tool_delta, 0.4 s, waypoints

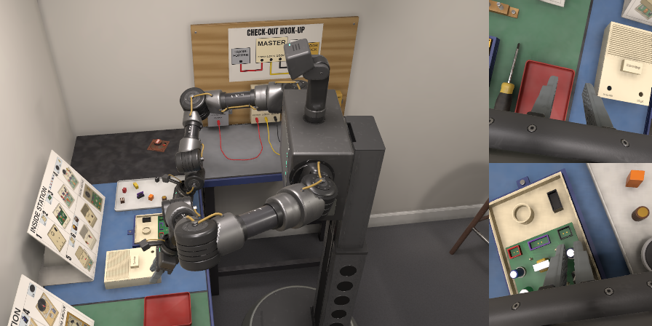R -285 1336 1344, -53 85 0, 1 0 100, 11. L -278 1228 967, -47 88 -6, -13 0 99, 36. Base. Camera 1382, 0 63 78, 100 0 0

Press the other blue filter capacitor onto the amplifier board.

R496500507500500500489
